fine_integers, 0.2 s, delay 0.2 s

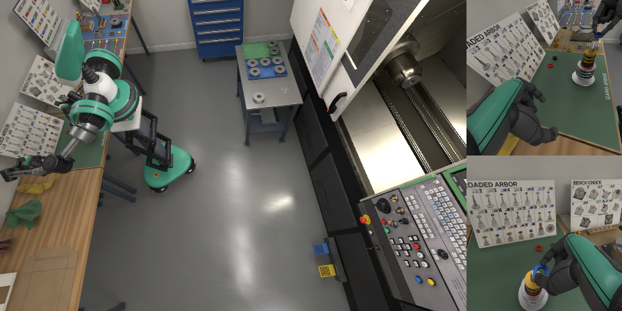R 392 -38 241, 29 42 -86, 82 -58 -1, 7, tips 15 30 124, 16 61 125, 6 45 63, -10 43 56, -22 42 51. L 497 272 202, -41 -28 -87, -57 82 1, 35, tips 15 -13 125, 15 -81 125, 7 -44 74, -10 -41 66, -21 -39 60. Base. Camera -684 943 1361, -4 -43 -90, -99 13 -2
39233,-3838,24132,-24975,-12917,-6792,745,1489,3040,12357,1597,6066,12473,636,4505,6254,-980,4319,5591,-2209,4180,5101,49669,27233,20180,7908,-25136,1978,3454,1546,-1272,12452,1516,-8063,12542,666,-4388,7388,-985,-4056,6592,-2103,-3881,5994,0,0,0

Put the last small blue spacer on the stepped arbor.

40130,-2491,22392,-24991,-12760,-6811,17,1575,3691,12188,1675,5458,12285,629,4527,6321,-989,4338,5571,-2184,4179,5098,49691,27263,20165,7907,-25132,1985,3434,1548,-1289,12453,1503,-8093,12542,668,-4388,7398,-988,-4063,6593,-2076,-3873,5995,5,0,0
